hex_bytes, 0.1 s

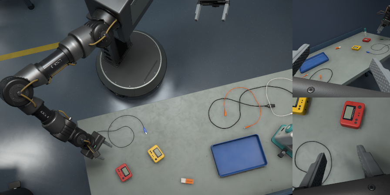R -197 1324 32, 47 84 -28, -52 1 -85, 56. L 274 1099 599, -24 7 -97, -87 44 25, 110. Camera 1436, 0 98 22, 100 0 0

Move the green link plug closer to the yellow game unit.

72188788B7DD78C84D7DD800800800800800800000
